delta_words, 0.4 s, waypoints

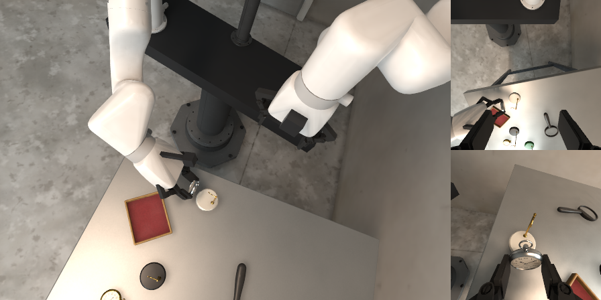R 19 722 187, 71 60 -37, -29 -22 -93, 47. L 208 496 256, 0 100 0, 86 0 -51, 89. Camera 786, 16 91 37, 99 -17 0

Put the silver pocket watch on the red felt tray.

R left 34 up 7 near 14 tipnear 6 ccw 16 tipleft 20 close 11 L right 0
